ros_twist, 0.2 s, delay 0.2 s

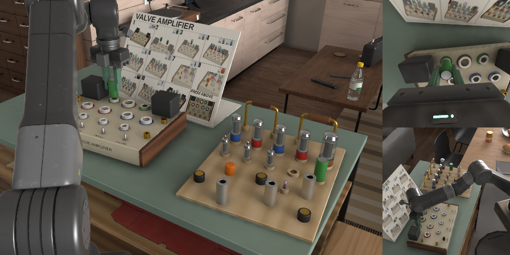R 89 703 107, 0 -1 -100, 85 -52 1, 27. Base. Camera 233 -451 610, 7 87 -49, 100 -8 1

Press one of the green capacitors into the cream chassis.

twist: {linear: {x: 0.000, y: -0.001, z: -0.035}, angular: {x: 0.00, y: 0.00, z: 0.00}}
gripper: {position: 0.000}
cmd_vel: {linear: {x: 0.000, y: 0.000}, angular: {z: 0.00}}
